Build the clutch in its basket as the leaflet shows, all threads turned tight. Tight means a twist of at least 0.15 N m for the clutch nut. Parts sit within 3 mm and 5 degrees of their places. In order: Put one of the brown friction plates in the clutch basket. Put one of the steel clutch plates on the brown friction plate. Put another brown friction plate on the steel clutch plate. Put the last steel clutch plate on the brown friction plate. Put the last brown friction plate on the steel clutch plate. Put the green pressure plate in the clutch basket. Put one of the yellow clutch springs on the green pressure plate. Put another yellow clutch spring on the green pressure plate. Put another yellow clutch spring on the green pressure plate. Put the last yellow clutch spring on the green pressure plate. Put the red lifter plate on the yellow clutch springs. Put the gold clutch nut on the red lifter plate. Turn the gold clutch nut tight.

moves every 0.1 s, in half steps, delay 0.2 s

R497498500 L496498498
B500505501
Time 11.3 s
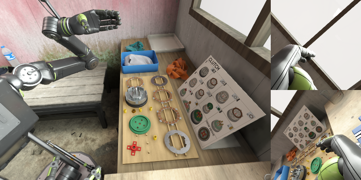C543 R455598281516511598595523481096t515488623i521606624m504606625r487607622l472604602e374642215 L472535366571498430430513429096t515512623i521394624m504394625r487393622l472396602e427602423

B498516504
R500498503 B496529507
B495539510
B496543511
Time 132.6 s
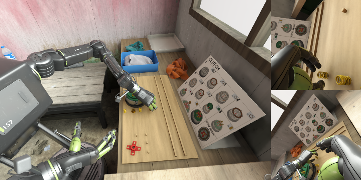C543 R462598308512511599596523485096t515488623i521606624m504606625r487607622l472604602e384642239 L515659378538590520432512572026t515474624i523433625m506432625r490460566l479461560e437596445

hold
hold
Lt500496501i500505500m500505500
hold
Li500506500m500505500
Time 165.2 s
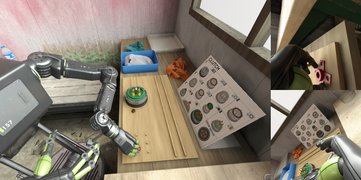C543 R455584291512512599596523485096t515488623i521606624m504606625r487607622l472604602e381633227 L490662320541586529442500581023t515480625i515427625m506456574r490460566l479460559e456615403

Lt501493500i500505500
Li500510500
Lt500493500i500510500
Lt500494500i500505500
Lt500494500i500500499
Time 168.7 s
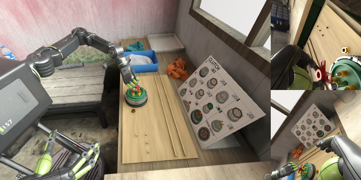C543 R455584291512512599596523485096t515488623i521606624m504606625r487607622l472604602e381633227 L493632397549587503492501600012t515472625i516436626m506455563r490458556l478458551e408581461

hold
hold
hold
hold
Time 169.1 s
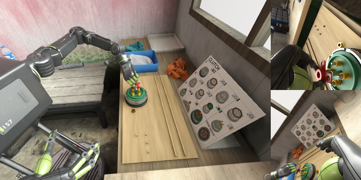C543 R455584291512512599596523485096t515488623i521606624m504606625r487607622l472604602e381633227 L493632401549587502494501600012t515472625i516436626m506455563r490458556l478458551e407580462

hold
hold
L496498495
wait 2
L497496500
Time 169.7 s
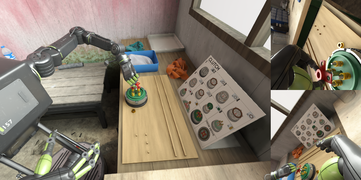C543 R455584291512512599596523485096t515488623i521606624m504606625r487607622l472604602e381633227 L493632401549587502494501600012t515472625i516436626m506455563r490458556l478458551e407580461

hold
L498502501
L501514502499502498500
L500524500499504498500
L497530500
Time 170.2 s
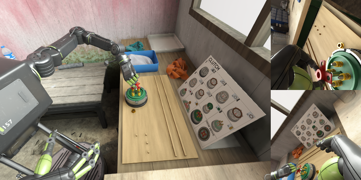C543 R455584291512512599596523485096t515488623i521606624m504606625r487607622l472604602e381633227 L493633401549587502495501600012t515472625i516436626m506455563r490458556l478458551e407580461

L497528500
L497522500
L497514500
hold
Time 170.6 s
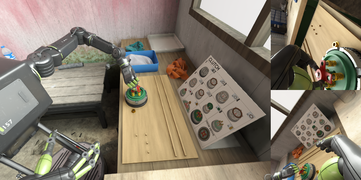C543 R455584291512512599596523485096t515488623i521606624m504606625r487607622l472604602e381633227 L493640401550587501496502600012t515472625i516436626m506455563r490458556l478458551e408581461

hold
hold
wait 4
Lt501494499i501506499
Lt500501500i500501500
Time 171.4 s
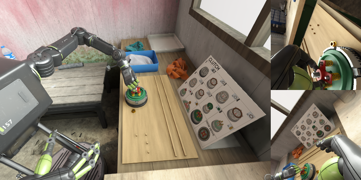C543 R455584291512512599596523485096t515488623i521606624m504606625r487607622l472604602e381633227 L493641401550587501496502600012t515472625i516436626m506455563r490458556l478458551e408581461

Lt500502500i500498500
Lt500504500i500496500
Lt500506500i500493500m500500502r500501502l500501501
Lt500504500i500494500m500501506r501503503l500500503
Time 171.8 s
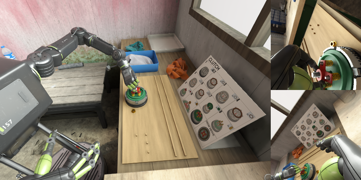C543 R455584291512512599596523485096t515488623i521606624m504606625r487607622l472604602e381633227 L493641401550587501496502600015t515475625i516434626m506455563r490458556l478458551e408581461

Lt500502500r500502506l500501504
Li500500499m500500506r500501504l501503504
Lt500499500m500500505r500500503l501502505
Lm500501505r500500502
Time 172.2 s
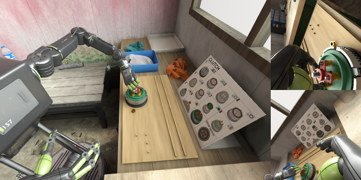C543 R455584291512512599596523485096t515488623i521606624m504606625r487607622l472604602e381633227 L493641401550587501496502600021t515478625i516428626m506456569r490460561l478460555e408581461

L499488498m500500502r500500502
L499474498m500500502r500500502l500500502
L499462498m500500501r500500502
L496452498r500500502
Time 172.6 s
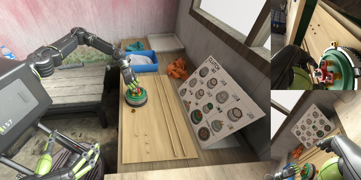C543 R455584291512512599596523485096t515488623i521606624m504606625r487607622l472604602e381633227 L493639401550587501496502600020t515478625i516429625m507456573r490460563l478461559e408581461

L496458498r500500502
hold
L499494498
hold
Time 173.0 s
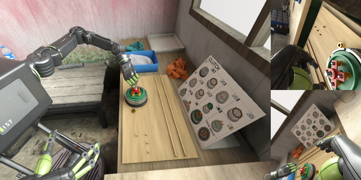C543 R455584291512512599596523485096t515488623i521606624m504606625r487607622l472604602e381633227 L493632401550587501496501600020t515478625i516429625m507456574r490460566l478461560e407580462

hold
hold
L498484494500506500500t500498499i500499500
L496472488503512503500t500494499i500503500m500500499l501500499
L496480483507522505500t500499500i500501500m499500500l501500500
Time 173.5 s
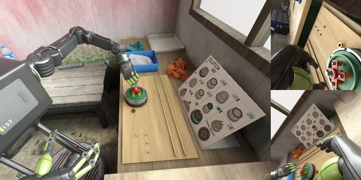C543 R455584291512512599596523485096t515488623i521606624m504606625r487607622l472604602e381633227 L493630401550587500498502600020t515477625i516429625m507456574r490460566l478461560e407580461

L497494477509530505500t500494499i500505499m500500499r500500499l501500499
L497500474509534505500t500502500i499500500m500500501r500499500l500500501
L495504475509536505500t500502500
L495506478509536505500r500500501
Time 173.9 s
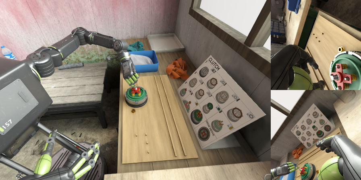C543 R455584291512512599596523485096t515488623i521606624m504606625r487607622l472604602e381633227 L493628397547588496516497599014t515473624i516432625m506456573r490460566l479461559e414583459

L494506477511534507500
L495506475511534507500
L495506475511534507500e545508476
L495508475511534507500e545504473
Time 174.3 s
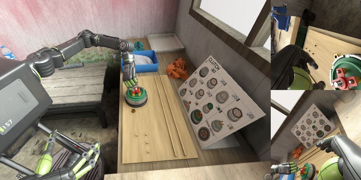C543 R455584291512512599596523485096t515488623i521606624m504606625r487607622l472604602e381633227 L492630392541591490542491590017t515476624i515430625m506456574r490460566l479461560e424586455

L495508475509534505500
L494508477509536508500
L495508478511536507500
L497508477509534505500
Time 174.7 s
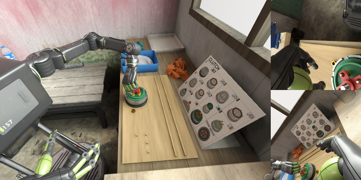C543 R455584291512512599596523485096t515488623i521606624m504606625r487607622l472604602e381633227 L491633387533593487565488575018t515476624i515430625m506456574r490460566l479461560e433587448

L495510478509534505500
L495512478511534507500
L496514480511534507500
L496514480509534505500
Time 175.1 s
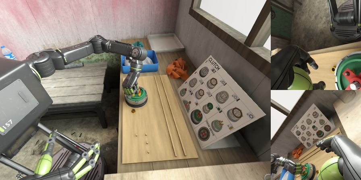C543 R455584291512512599596523485096t515488623i521606624m504606625r487607622l472604602e381633227 L490635382525596486583487554018t515476624i515430625m506456574r490460566l479461560e442589440

L495514481509534505500
L495514481511534507500
L498516481511534507500e530498458
L496518483509536505500
